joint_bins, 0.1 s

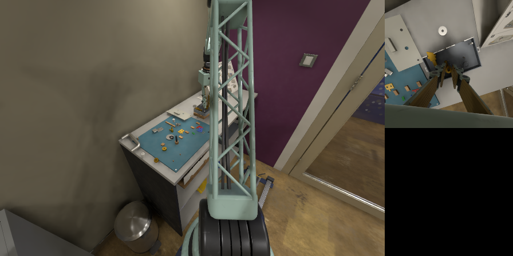R joints 55 39 91 0 50 -25, 512 -682 73, 1 0 -100, -50 -86 0, 20. Torso joints 46. Head -53 39. Camera 31 142 618, 46 -62 -63, -80 -60 0

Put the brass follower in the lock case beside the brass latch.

128 128 128 128 127 127 17 128 128 128
